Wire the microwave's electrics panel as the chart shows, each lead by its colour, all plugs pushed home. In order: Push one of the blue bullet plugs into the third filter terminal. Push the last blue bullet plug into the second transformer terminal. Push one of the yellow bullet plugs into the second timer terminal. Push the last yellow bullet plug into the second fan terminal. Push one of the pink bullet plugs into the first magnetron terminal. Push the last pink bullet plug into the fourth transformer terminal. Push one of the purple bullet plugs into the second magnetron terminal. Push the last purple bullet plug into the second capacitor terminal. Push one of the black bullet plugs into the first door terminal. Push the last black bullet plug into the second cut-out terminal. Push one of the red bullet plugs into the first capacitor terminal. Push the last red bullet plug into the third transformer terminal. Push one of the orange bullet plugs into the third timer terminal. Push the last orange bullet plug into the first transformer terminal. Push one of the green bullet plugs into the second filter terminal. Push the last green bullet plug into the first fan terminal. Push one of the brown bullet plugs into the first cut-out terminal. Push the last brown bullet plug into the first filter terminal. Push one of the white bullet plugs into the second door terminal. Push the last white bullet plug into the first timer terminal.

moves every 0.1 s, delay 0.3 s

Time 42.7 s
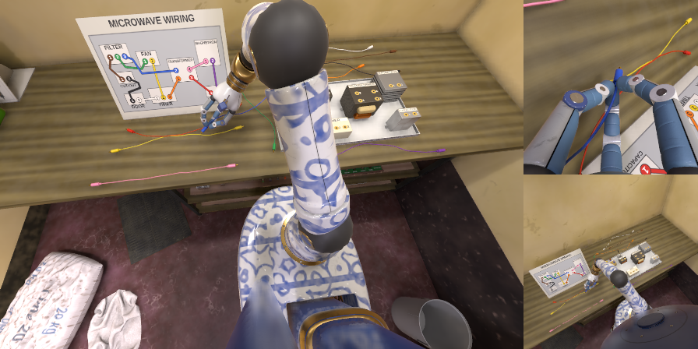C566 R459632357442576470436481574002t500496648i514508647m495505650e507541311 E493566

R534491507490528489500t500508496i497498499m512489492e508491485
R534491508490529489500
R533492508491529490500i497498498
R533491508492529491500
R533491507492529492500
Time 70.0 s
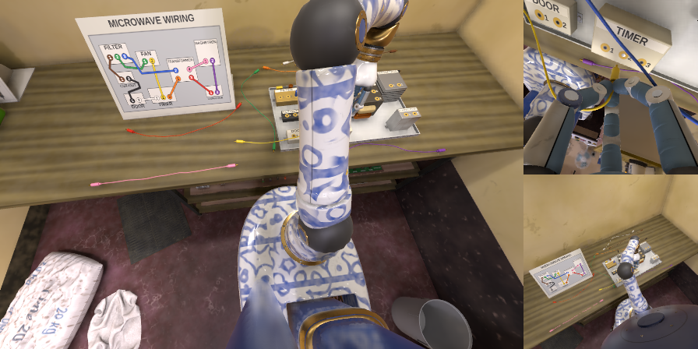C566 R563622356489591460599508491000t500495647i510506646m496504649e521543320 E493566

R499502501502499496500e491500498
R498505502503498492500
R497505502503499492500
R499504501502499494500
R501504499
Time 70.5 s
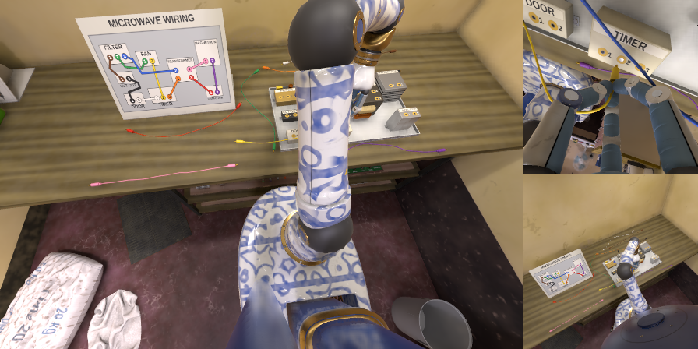C566 R563624357492592462600506492000t500495647i510506646m496504649e519543320 E493566

R500504498501500499500
R501503497
R501502498
R501502498
R500503498
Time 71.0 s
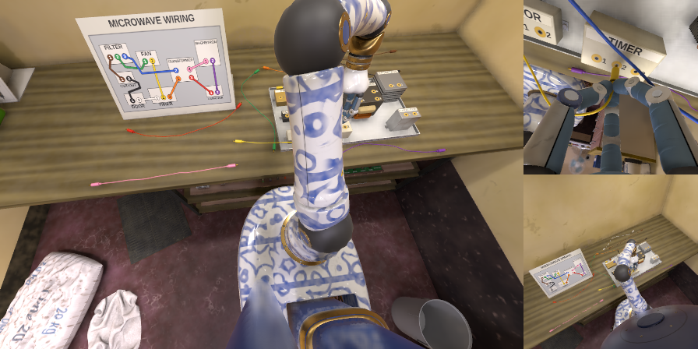C566 R563627357500594465600497494000t500495647i510506646m496504649e515542318 E493566

R500504499
R500504500
hold
hold
hold
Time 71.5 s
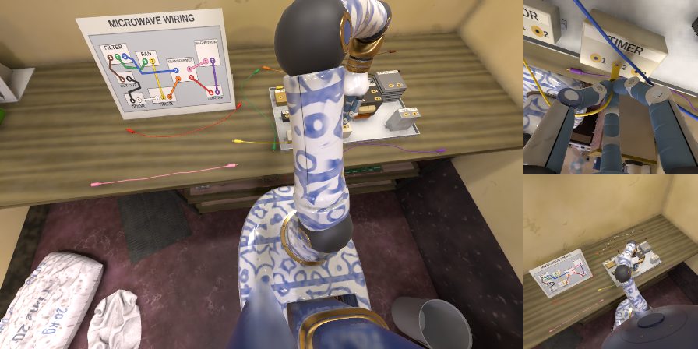C566 R563628356500594466600497494000t500495647i509506646m496504649e515542317 E493566

hold
hold
R500502500507500500500t500506497i495497497m510493494
R501502500514500500500t500502498i497498499m504496496
R501501498518500500500t500497499i499499500m498500497
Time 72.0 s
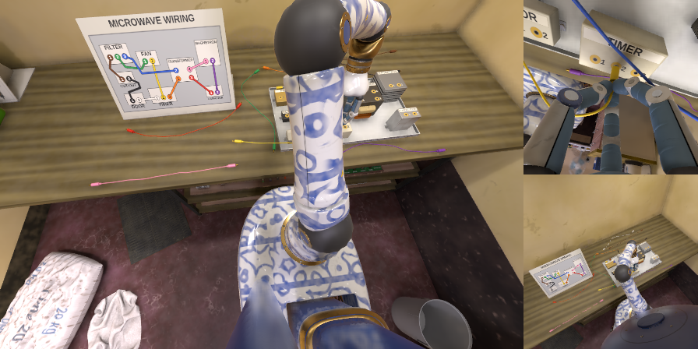C566 R563628356500594466600497494000t500495647i509506646m496504649e515542318 E493566

R501501498517500500500t500496500i499499501m496501498
R501500498511500500500t500496500m496501499
hold
R500500501501500500500t500498500
Ri499500500
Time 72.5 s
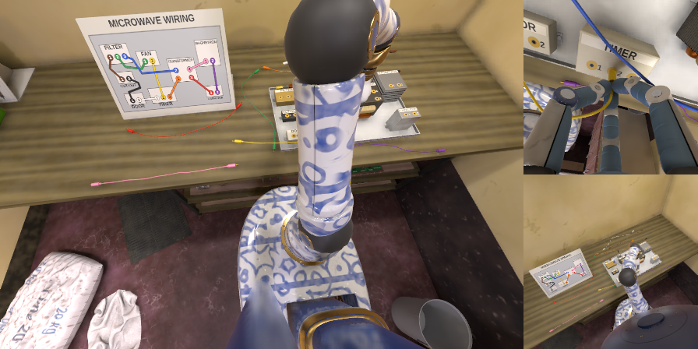C566 R563629357500599487600499493002t500492646i510505646m494504646e518534305 E493566

Rt500501500
Rt500502500i497499500m502499500
R500499500t500505500i495497500m504498500
R500498500i500499500m504498500
Rt500500499i500500499m505498500
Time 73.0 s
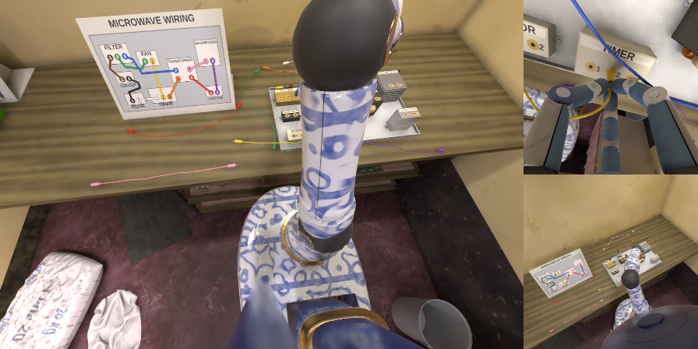C566 R563629357500600491600499493005t500489646i508505647m491505646e519533302 E493566

Rt500499499m506497499
R499502500m506496499
R499504501t500503499i496498498m504498497
R499506501t500507497i491495495m507496494
R500509500m506497495
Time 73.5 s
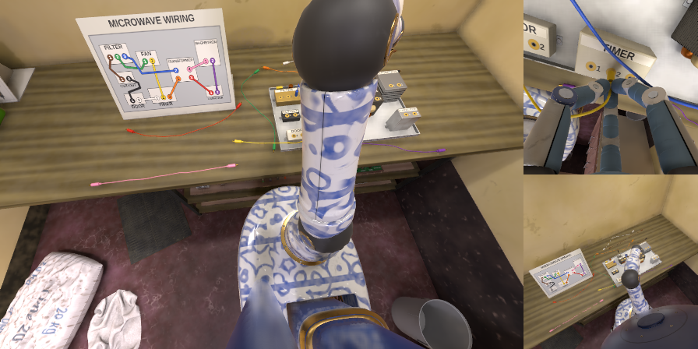C566 R563628357500600491600499493001t500490647i508505647m495503648e519533302 E493566

R500510500
R500511500
hold
R499509500i493495497
R499505500
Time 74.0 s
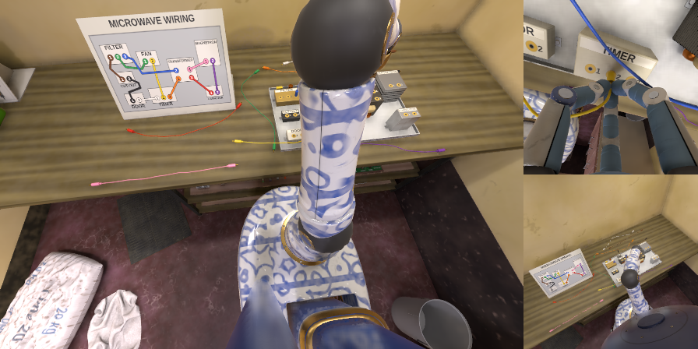C566 R563630357500600492600499493000t500491646i507505646m496502646e519533304 E493566

R499501500
hold
R500501500
hold
hold
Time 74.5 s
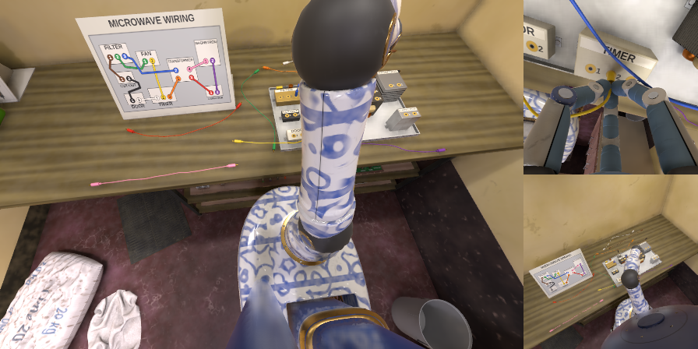C566 R563629357500600492600499493000t500491646i506505646m496502646e519533303 E493566

Rt500504498i495496497m505497497
Rt500497500i502500499m497502500
Rt500489500i511505500m488507501
R499501501t500487500i513506500m485509501
Rt500489500i512506501m487508501
R500500500t500495501i506503501
Rt500499500m497502500
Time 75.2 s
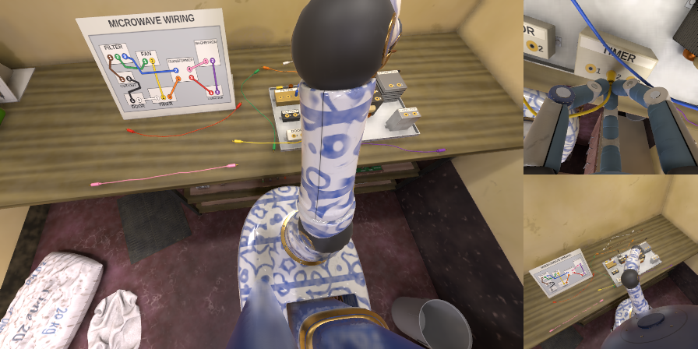C566 R563630357500600491600499493005t500487646i509506646m493504646e519533303 E493566

Rm499500500
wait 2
R500499500
hold
R500495500
R500488500
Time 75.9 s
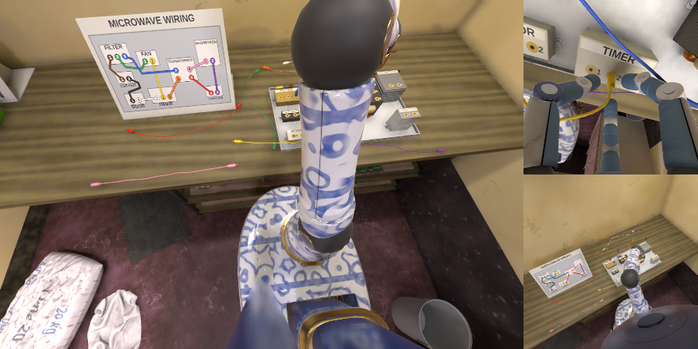C566 R563630357500600491600499493029t500478646i520511647m480511646e519533303 E493566

R500482500
R500480500501500500500
R500479500502500500500
R500477499
R500476500502500500500
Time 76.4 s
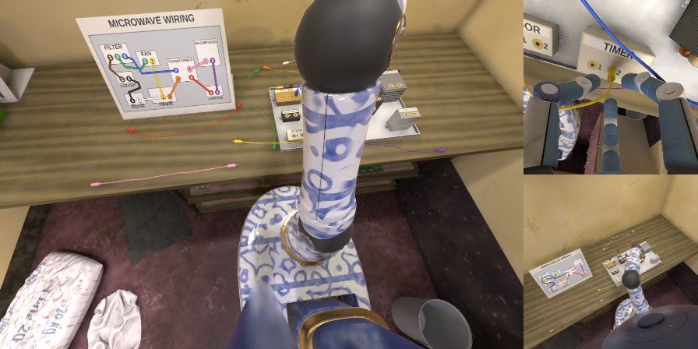C566 R563625357500600491600499493029t500478646i520511647m480511646e520532300 E493566

R500476500502500500500
R500482500
R500492500
R500498500
hold
